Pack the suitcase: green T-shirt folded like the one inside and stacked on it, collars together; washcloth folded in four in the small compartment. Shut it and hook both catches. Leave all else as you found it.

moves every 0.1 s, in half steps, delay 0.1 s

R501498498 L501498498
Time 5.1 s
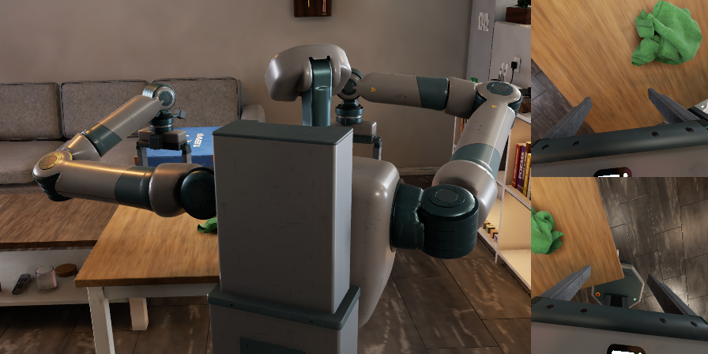C518 R548627606500600500592500460128e628570581 L424638642500600500592500460128e370608588

E491500
E467500
E434499
E401498
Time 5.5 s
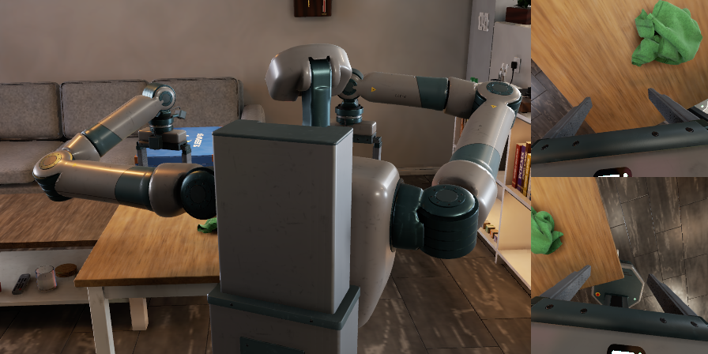C518 R548627606500600500592500460128e628570581 L424638642500600500592500460128e370608588

E376498
E364498
E367498
E384498
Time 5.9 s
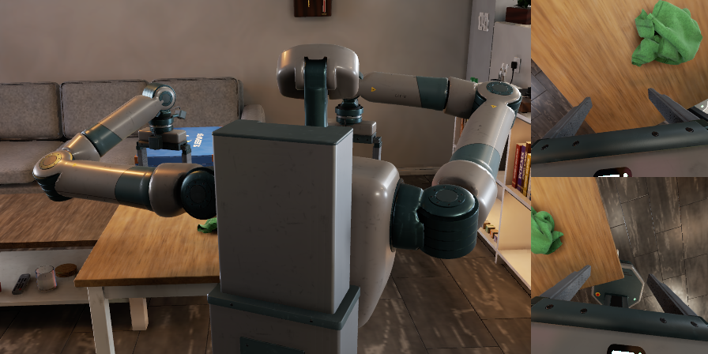C518 R548627606500600500592500460128e628570581 L424638642500600500592500460128e370607588

E415499
E451500
hold
hold
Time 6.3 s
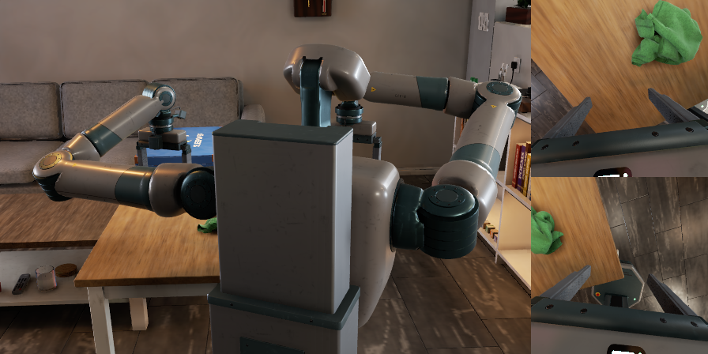C518 R548627606500600500592500460128e628570581 L424638642500600500592500460128e370607588

hold
hold
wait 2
B500499501
B500495504
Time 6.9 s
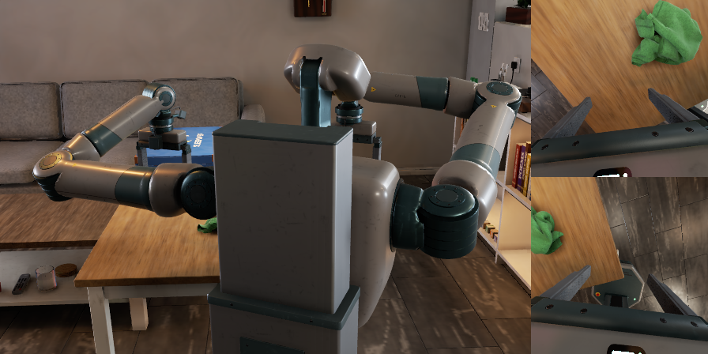C518 R548627606500600500592500460128e628570581 L424638642500600500592500460128e370607588

B501487510
B502478517
B504470523
B504463528
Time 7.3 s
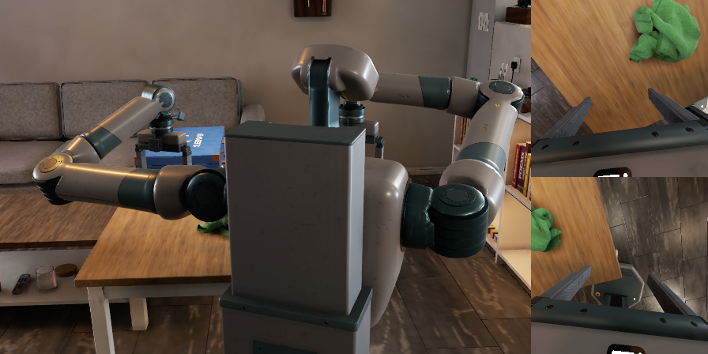C518 R550627605500600500593500464128e631570583 L425638636500600500593500464128e372607583

B505456534
B506449539
B507444543
B508439547
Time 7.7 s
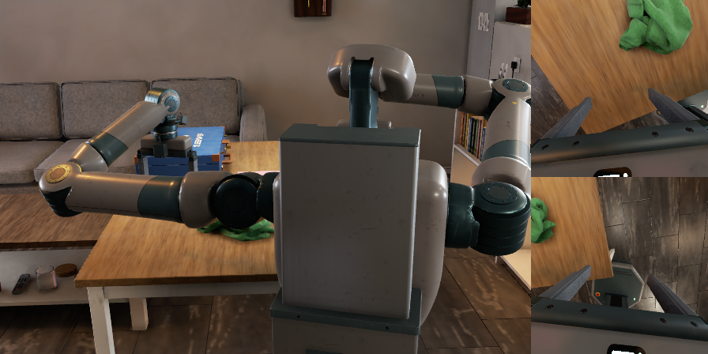C518 R558627603500600500596500474128e640570589 L431638621500600500596500474128e383607563

B509435550
B509432552
B509431554
B510430555
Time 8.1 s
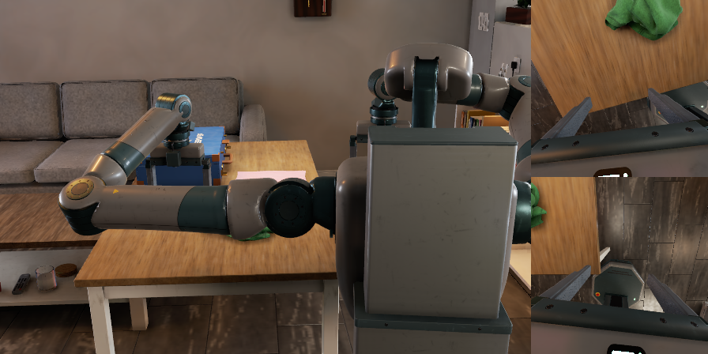C518 R570627602500600500599500489128e653570600 L442638600500600500599500489128e402607536

B510430554
B509431553
B509433552
B508436550
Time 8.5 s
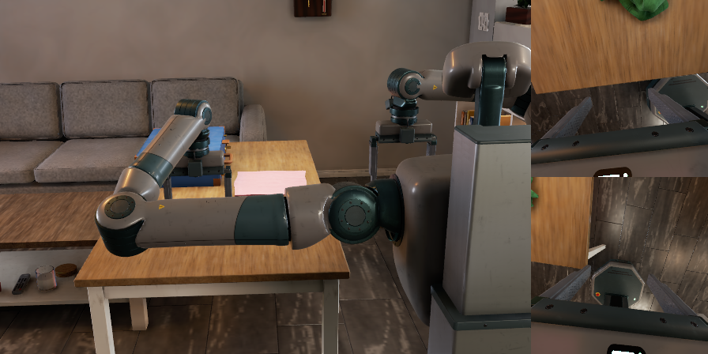C518 R582627602500600500600500505128e664570614 L456638579500600500600500505128e428607510

B508440547
B507445543
B506451538
L502498498 B505457533
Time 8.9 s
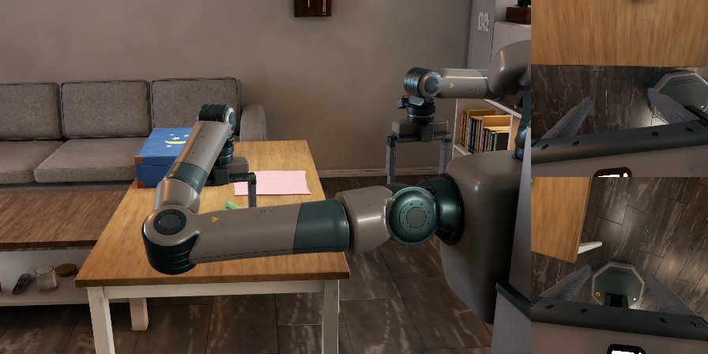C518 R592627604500600500598500519128e672570627 L471638564500600500598500519128e453608491

B504464528
B503472522
B502480515
B501488509
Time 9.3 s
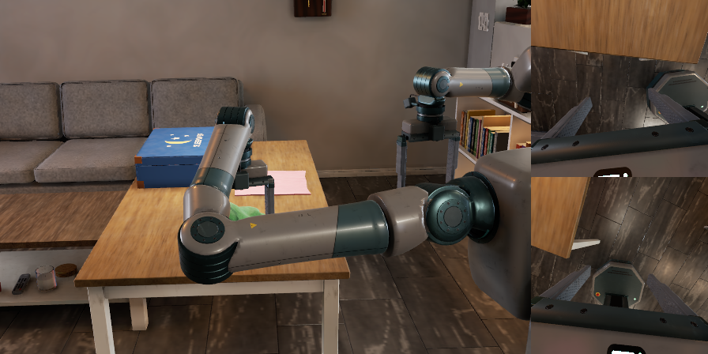C518 R598627606500600500596500526128e676570636 L480638556500600500596500526128e470608481

hold
hold
hold
hold
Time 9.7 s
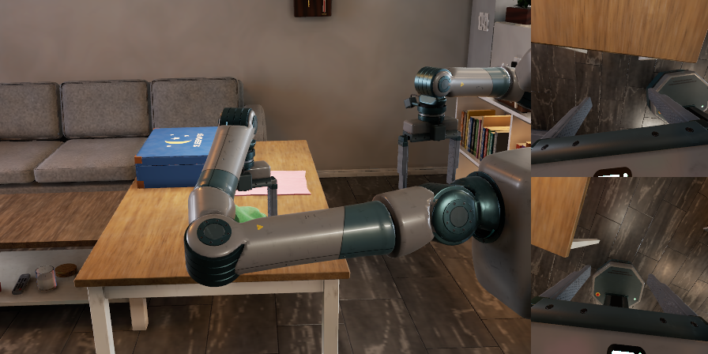C518 R599627606500600500596500527128e677570638 L481638555500600500596500527128e473608480

hold
hold
B502498502
B505495505
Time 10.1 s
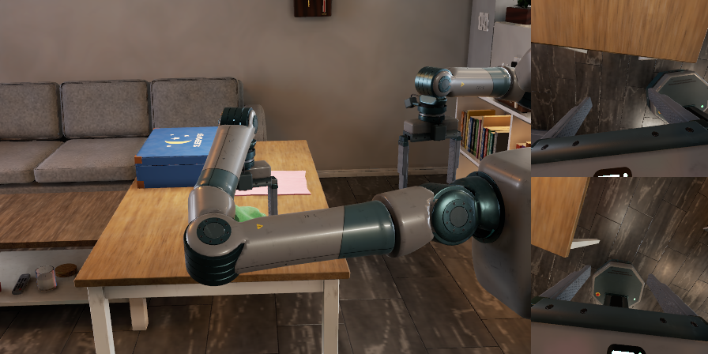C518 R599627606500600500596500527128e677570638 L481638555500600500596500527128e473607480

B508491509
B511487512
B514484515
B518481517
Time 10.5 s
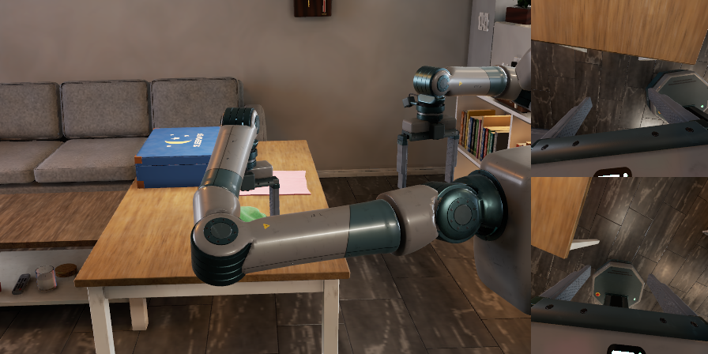C518 R599627610500600500595500530128e676570642 L483638556500600500595500530128e476607480

B521478520
B523475524
B526472527
B529469529
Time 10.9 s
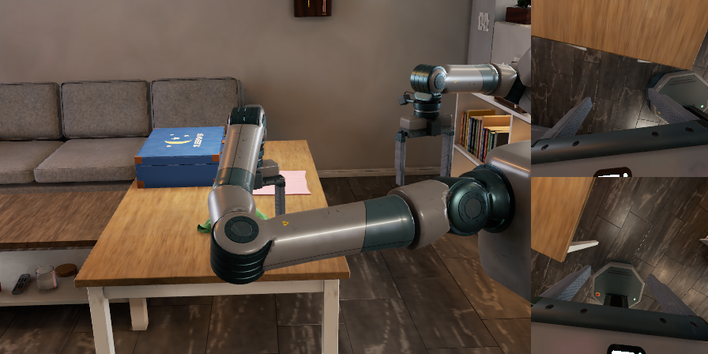C518 R599627619500600500593500536128e674570655 L486638557500600500593500536128e484607481

B531466532
B534464535
B536462537
B539459539
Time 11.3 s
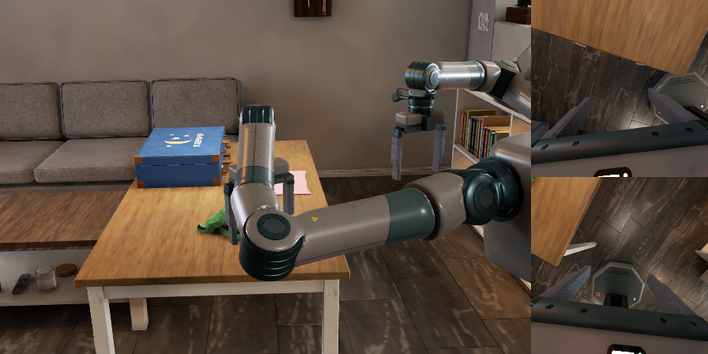C518 R598627632500600500589500545128e669570675 L492638559500600500589500545128e497607483

B541457541
B543455543
B545454545
B547452547
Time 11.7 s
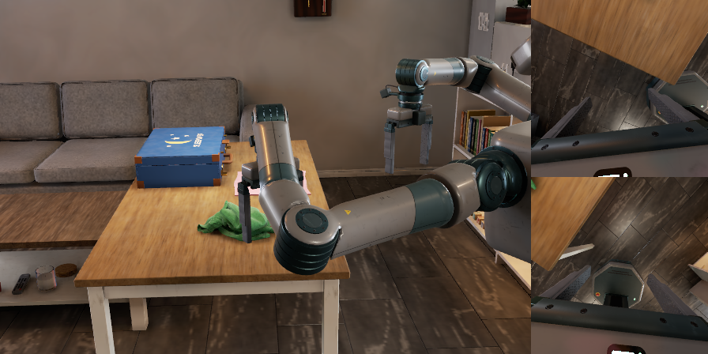C518 R595627648500600500583500556128e660570700 L499638563500600500583500556128e513607488

B548450548
B549449549
B550448550
B551447551
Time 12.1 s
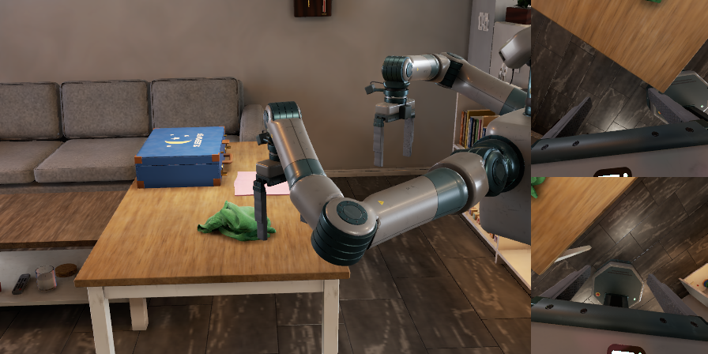C518 R588627667500600500574500568128e646570727 L506638568500600500574500568128e531607496

B552447552
B553447553
B553446553
B553445553
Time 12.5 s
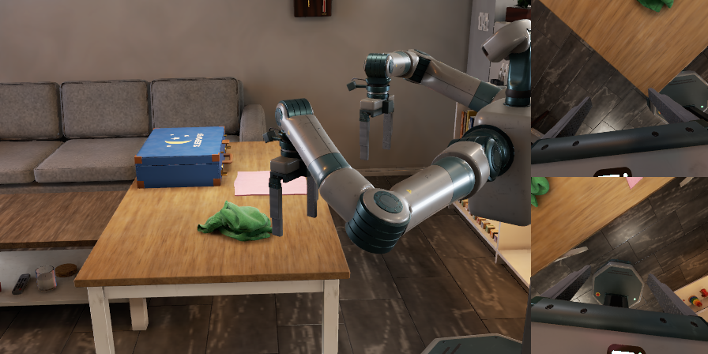C518 R578627685500600500562500578128e626570753 L513638575500600500562500579128e548608507

B552446552
B552446552
B552447552
B552447551
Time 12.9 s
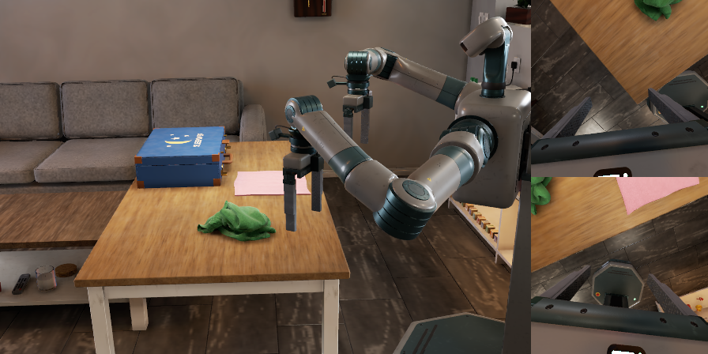C518 R566627702500600500549500587128e602570777 L519638583500600500549500587128e564608522

B550448550
B549449549
B548451548
B546452547
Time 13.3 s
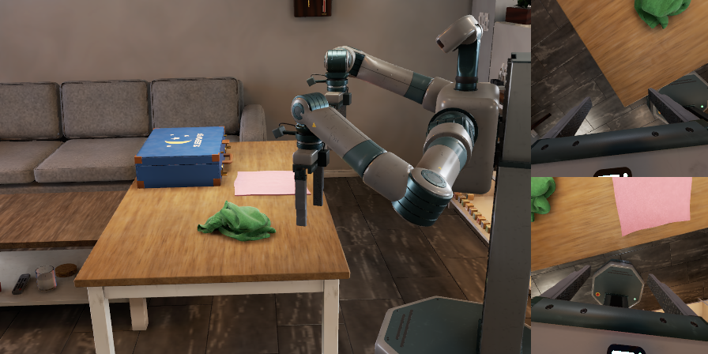C518 R552627716500600500535500594128e576570796 L523638591500600500535500594128e577608538

B544454545
B543455543
B541457541
B539459539
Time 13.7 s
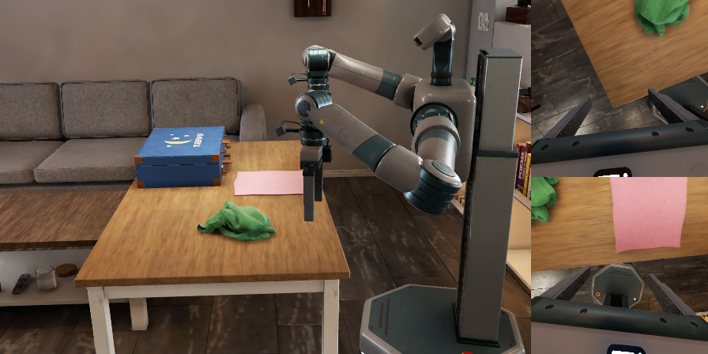C518 R537627727500600500522500598128e550570809 L525638599500600500522500598128e587608553

B536462537
B534465534
B531467532
B529469529
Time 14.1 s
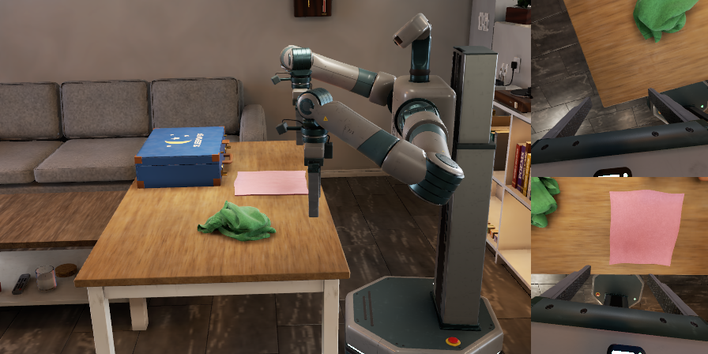C518 R524627734500600500512500599128e527570817 L526638605500600500511500599128e593608567

B526472526
B523475523
B520478521
B517482518
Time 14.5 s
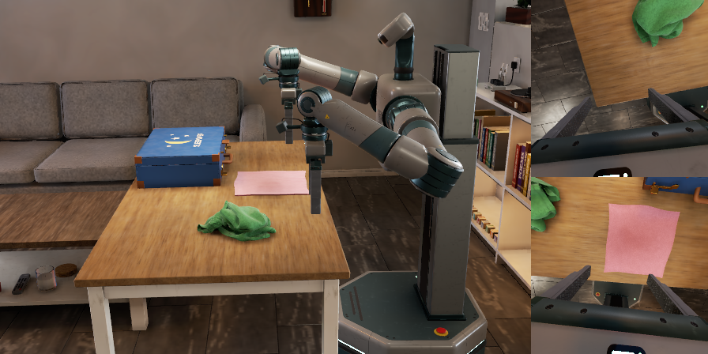C518 R515627738500600500504500600128e511570821 L527638610500600500504500600128e596608578

B514485515
B511488511
B507491508
B504495505
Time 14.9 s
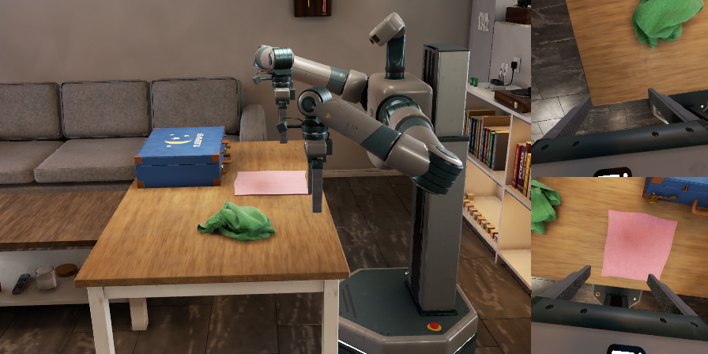C518 R510627740500600500500500600128e501570823 L527638613500600500500500600128e598608584

hold
hold
hold
hold
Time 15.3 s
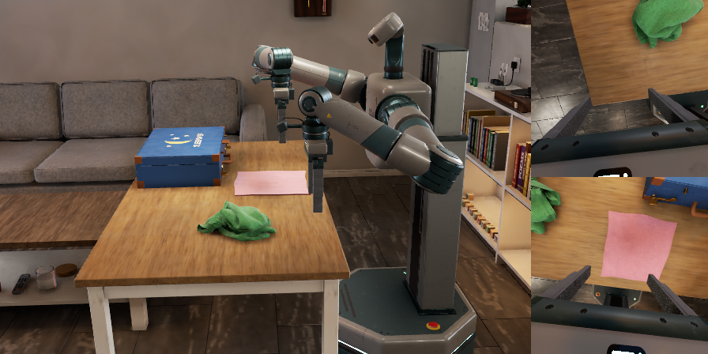C518 R509627740500600500499500600128e499570823 L527638613500600500499500600128e598608585

hold
hold
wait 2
R502500502e497498496 L502498502e502496500
Re496494499 Le502494500
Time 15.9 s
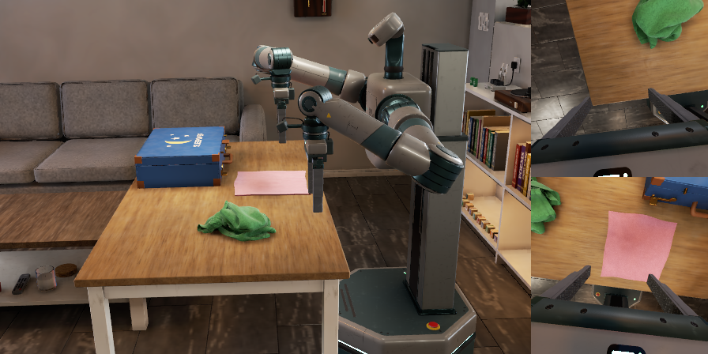C518 R509627740500600500499500600128e500570823 L527638613500600500499500600128e598607585

Re494492499 Le504492501
Re494492499 L502500502e504490501
Re494490499 Le506488501
Re494488499 Le506486501
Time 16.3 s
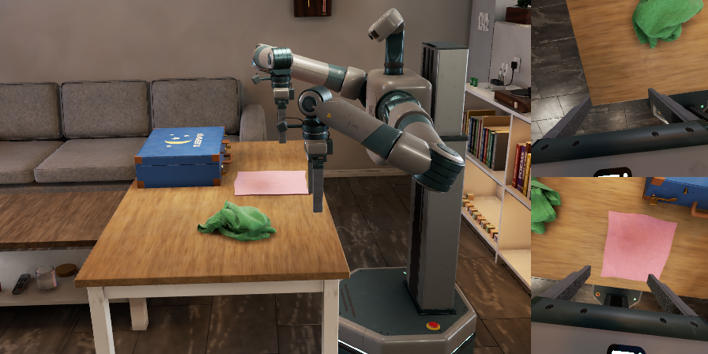C518 R509627740500600500499500600128e499569823 L527638613500600500499500600128e599607585

Re491486498 Le507484503
Re491484498 Le509482502
Re491484498 Le509480502
Re491484498 Le509478502
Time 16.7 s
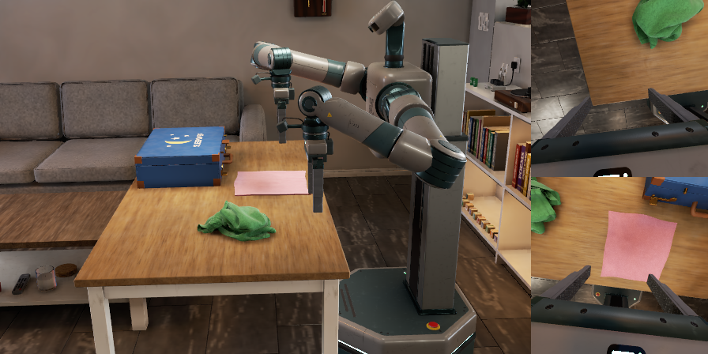C518 R509627740500600500499500600128e498567823 L527638613500600500499500600128e600605585

Re492482500 Le511476504
Re491480498 Le511474504
R502500502e491480498 Le511472504
Re493482497 Le511472504
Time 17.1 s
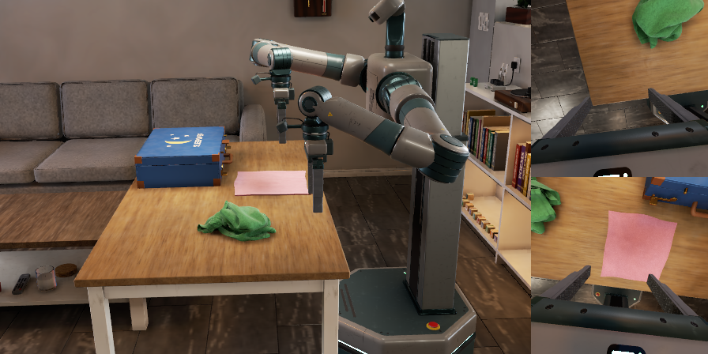C518 R509627740500600500499500600128e497564823 L527638613500600500499500600128e602601586

Re493484497 Le511472504
Re493484497 Le511472504
Re493482497 Le511470504
Re495482497 Le511468504
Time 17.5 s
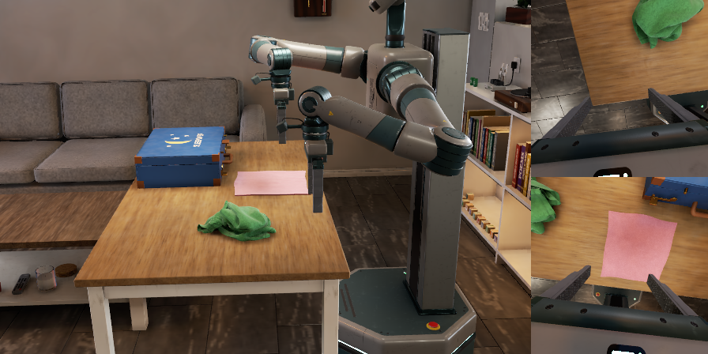C518 R509627740500600500499500600128e496560823 L527638613500600500499500600128e603597586

Re495482497 Le509468504
Re495484497 Le509466504
Re495482497 Le509466504
Re497482496 Le509464504
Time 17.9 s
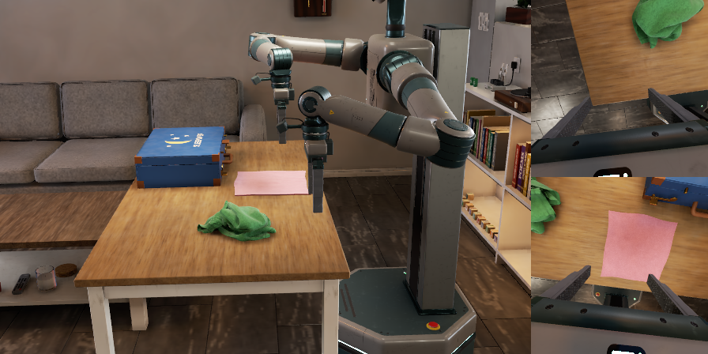C518 R509627740500600500499500600128e495558823 L527638613500600500499500600128e605592587

Re497484496 Le507464505
R502496502e498484498 Le507462505
Re498482498 Le507460505
Re497482496 Le507460505
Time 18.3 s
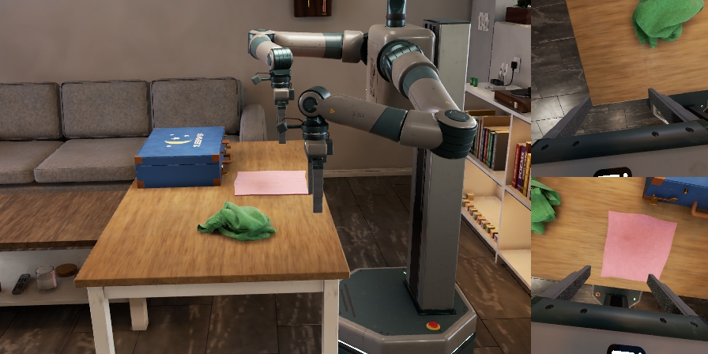C518 R509627740500600500499500600128e494555823 L527638613500600500499500600128e607587588

Re499480496 Le507460505
Re499484496 L502496502e505464503
Re500486498 Le503468504
Re500490498 Le500474502
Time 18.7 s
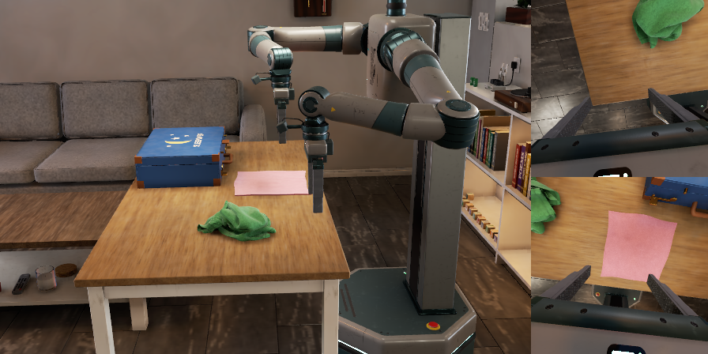C518 R509627740500600500499500600128e494551823 L527638613500600500499500600128e608581589

Re500492498 Le500478502
hold
Re500494498 Le498486500
R502496502 L502496502
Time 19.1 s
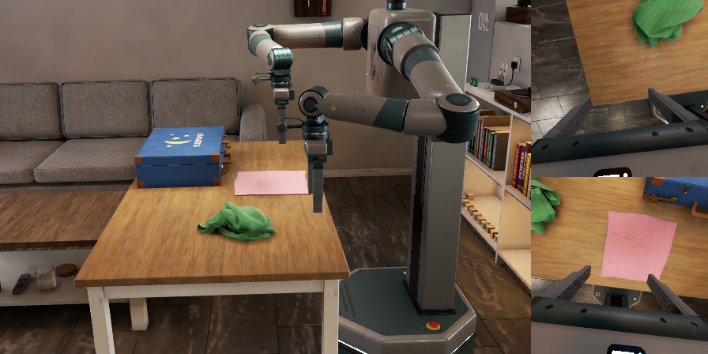C518 R509627740500600500499500600128e494550823 L527638613500600500499500600128e609578589

hold
hold
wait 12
R506500499498502498500
R513500495495504495500
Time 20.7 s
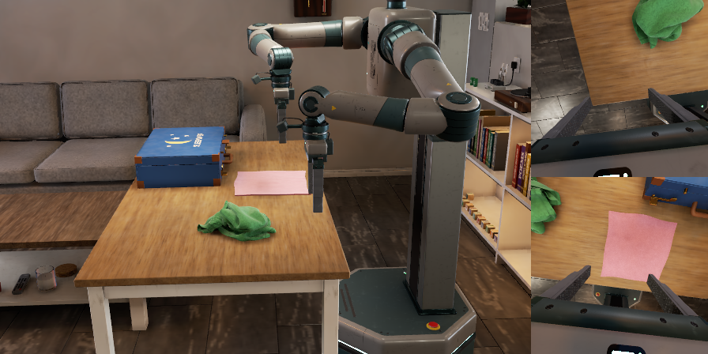C518 R509627740500600500499500600128e494549822 L527638613500600500499500600128e609577589

R524504487490508492500
R535504479487514486500e502524510
R547506470482518479500e503528516
R558502462476524472500e506536519
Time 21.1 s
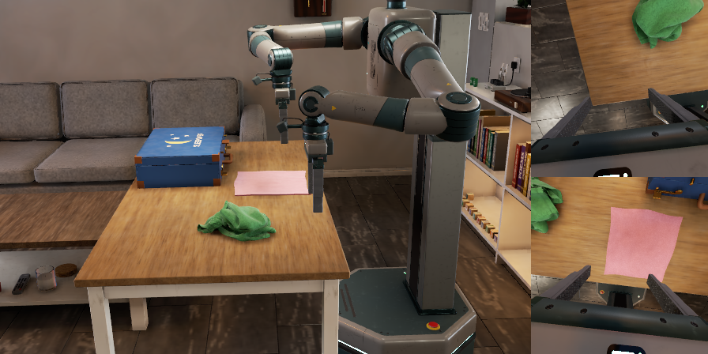C518 R512628738504600496503504600128e494552824 L527638613500600500499500600128e609577589

R568500454473530467500e507544525
R577492446470536461500e510554529
R584482439466540454500e513560534
R588470432465546446500e517570535
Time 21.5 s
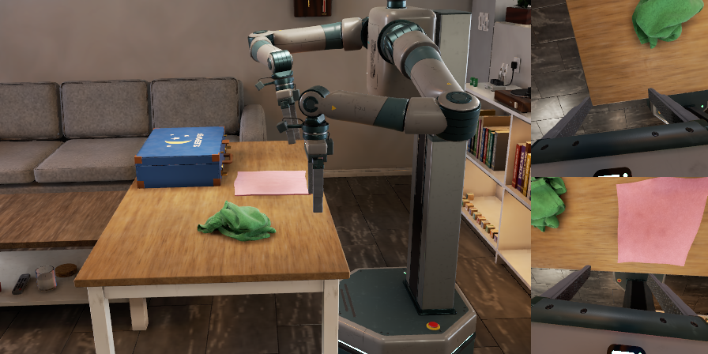C518 R522628731518596481519515597128e495557827 L527638613500600500499500600128e609576589

R588456428463550438500e521576543
R583440422462556432500e525580544
R575422424462560424500e531586545
R562404424463562416500e536590550
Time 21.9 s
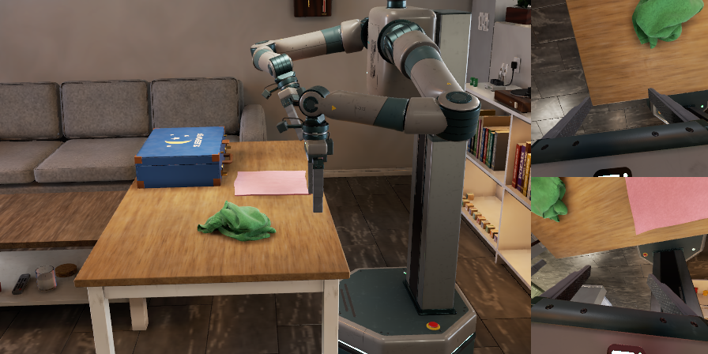C518 R535623719538582456550522584128e498568833 L527638613500600500499500600128e609577589

R544390432463564407500e543592553
R522378438464566401500e549594553
R497368452466568392500e556596556
R469364465467568386500e562598557
